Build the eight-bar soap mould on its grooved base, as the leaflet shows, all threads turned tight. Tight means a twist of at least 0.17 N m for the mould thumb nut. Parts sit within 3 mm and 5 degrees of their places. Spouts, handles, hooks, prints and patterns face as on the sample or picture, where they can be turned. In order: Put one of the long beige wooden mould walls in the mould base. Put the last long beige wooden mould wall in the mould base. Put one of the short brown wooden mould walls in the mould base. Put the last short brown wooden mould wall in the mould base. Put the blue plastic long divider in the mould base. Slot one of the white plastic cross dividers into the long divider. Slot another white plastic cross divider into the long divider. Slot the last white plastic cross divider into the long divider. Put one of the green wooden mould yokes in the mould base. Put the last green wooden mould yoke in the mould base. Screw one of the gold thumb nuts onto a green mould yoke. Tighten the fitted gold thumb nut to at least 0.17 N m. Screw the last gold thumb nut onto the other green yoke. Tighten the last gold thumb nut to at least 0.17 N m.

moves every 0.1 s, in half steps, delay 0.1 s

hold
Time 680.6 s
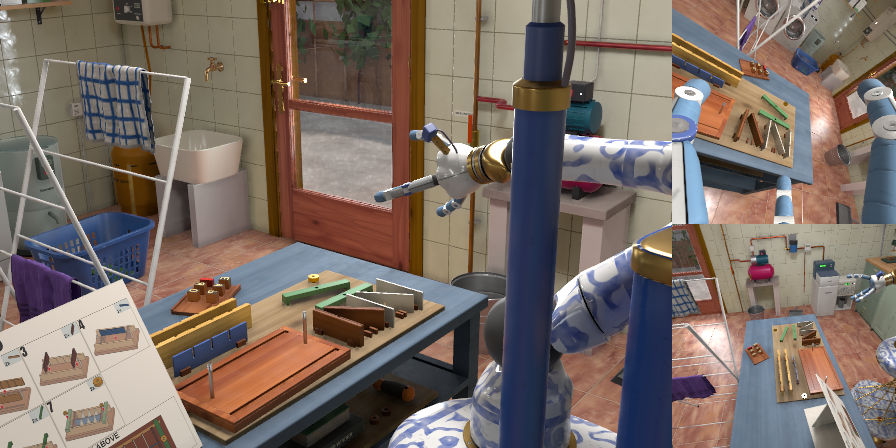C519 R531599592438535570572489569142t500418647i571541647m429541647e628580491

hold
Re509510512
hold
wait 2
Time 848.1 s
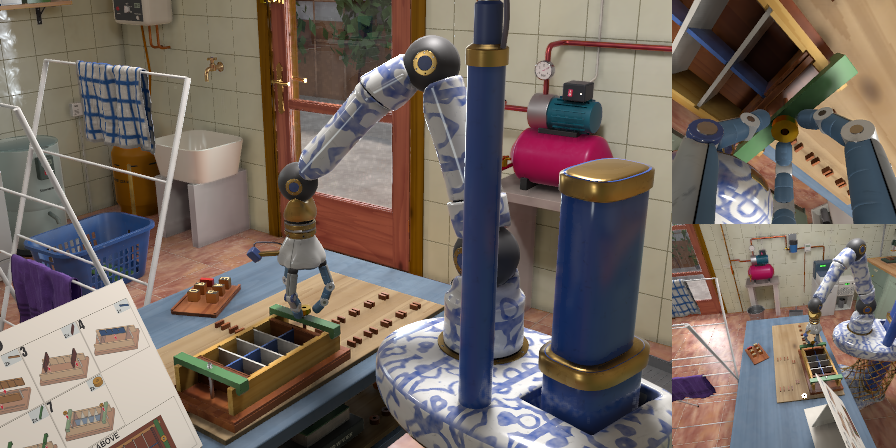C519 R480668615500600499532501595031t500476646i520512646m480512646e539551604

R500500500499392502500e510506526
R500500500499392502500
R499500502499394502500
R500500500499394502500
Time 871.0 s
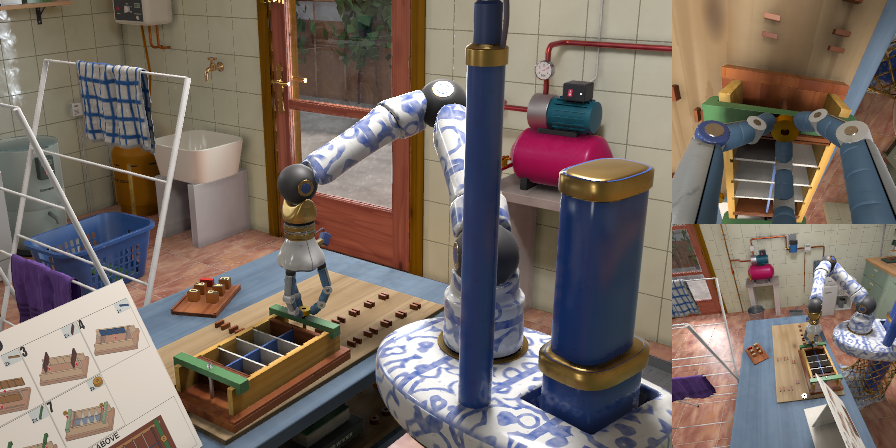C519 R480669615500600499542499409019t500483645i516509646m485508645e550577645

R502496501498606499500
R500496500501606498500
R501494498501608498500
R501494498501608498500e492462452
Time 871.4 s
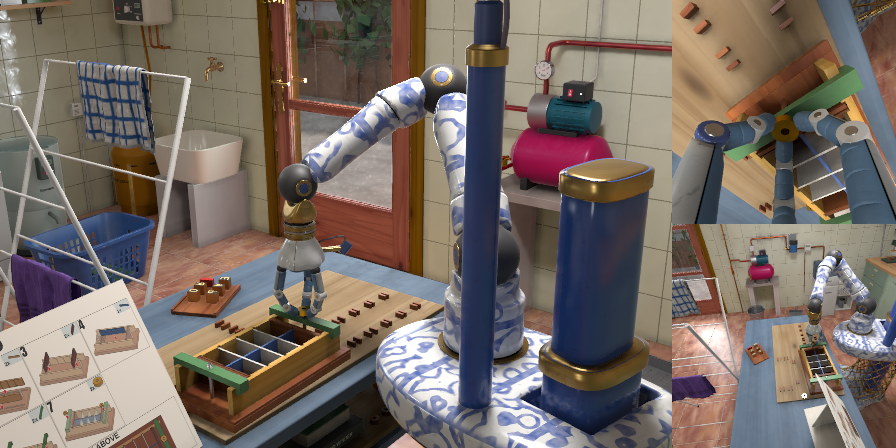C519 R480669615500600499467499406019t500483645i517509646m486509645e549568637

R501496498501606498500
R500496500501606498500
R500496500500606500500
R500496500500606500500t500519490i474486482m522488485
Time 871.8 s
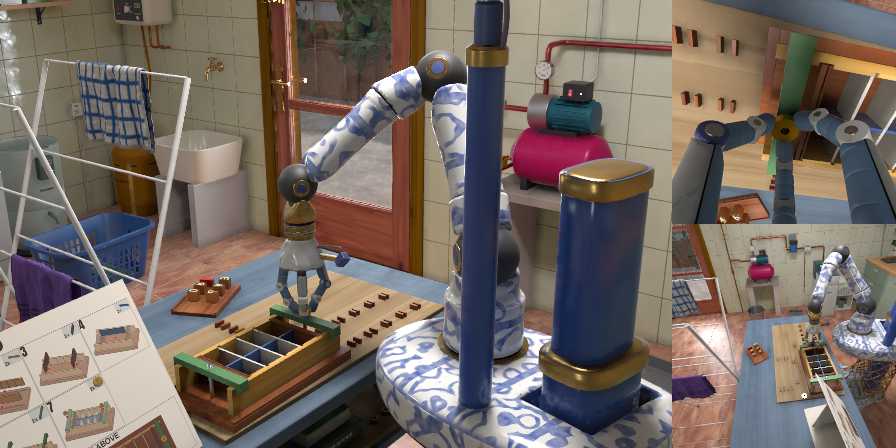C519 R480669615501600499410500456019t500483645i517508646m486509645e546561627

R499496497499606497500e490478460
R499496497499606497500
R498496499501606498500
R498496499501606498500
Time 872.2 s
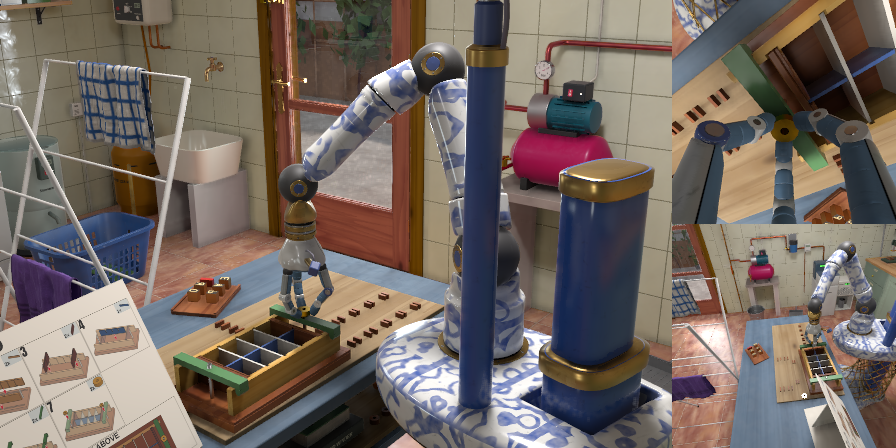C519 R480669615501600499405501531019t500482646i517509646m486508645e544556618

R498496499501608498500e492488470
R501496498501606498500
R501496498501606498500
R501496498501606498500
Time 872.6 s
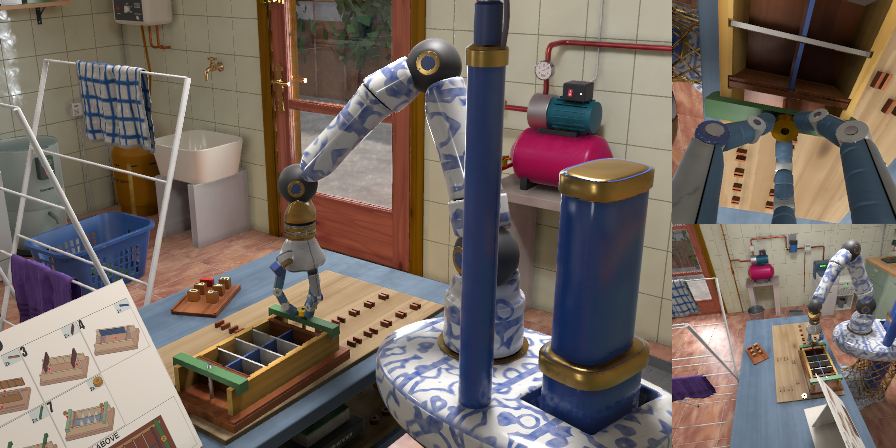C519 R480669615501600499454501589019t500483645i517509646m486508645e541553611

R500496500501606498500i475487483m522488486
R500496500501606498500
R500496500501608498500
R500496500501604498500e496496486
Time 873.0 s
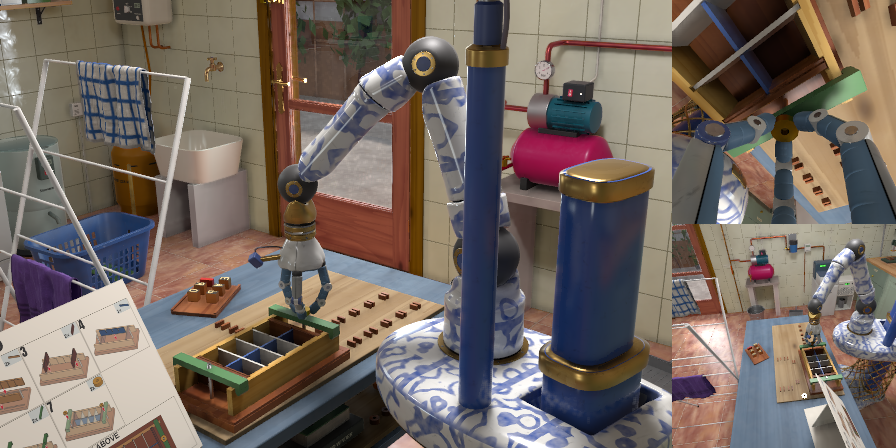C519 R480669615501600499528501596019t500483645i516509645m485508645e539552605

R500496500501586498500
R501496503500562500500
R501496503500534500500
hold
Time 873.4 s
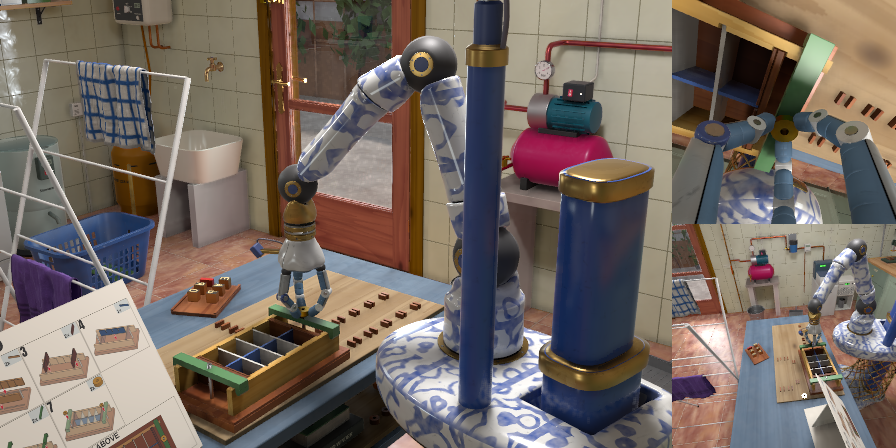C519 R480669615500600498575501566019t500483646i516509645m485508645e538551603

R502496501
hold
Rt501514493i481490489m517491490
Rt500505498i493496497m506497497
Rt500499500i501500500m499500500
Rt500499500i501501500m499501500
Rt500499500i501501500m499501500
